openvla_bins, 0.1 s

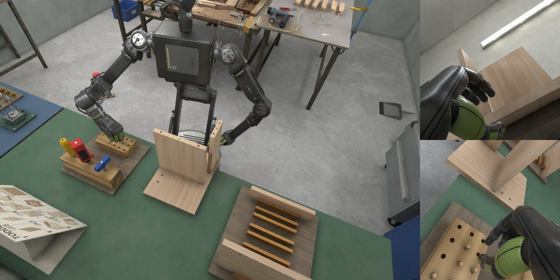R -433 -8 1098, -11 64 76, 89 40 -21, 6, tips 15 31 124, 15 62 125, 6 44 74, -10 40 66, -22 39 60. L 0 43 1227, -54 64 -55, -4 64 77, 42, tips 15 -18 124, 21 -75 125, 4 -75 125, -13 -76 121, -28 -78 110. Base. Camera 1778, 6 -64 -77

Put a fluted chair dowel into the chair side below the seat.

129 128 133 141 134 122 18 128 128 128 128 128 128 128 128 128 128 128 128 128 128 128 128 128 128 128 128 128 110 128 128 128 128 128 128 128 128 128 128 128 128 128 128 128 128 128 128
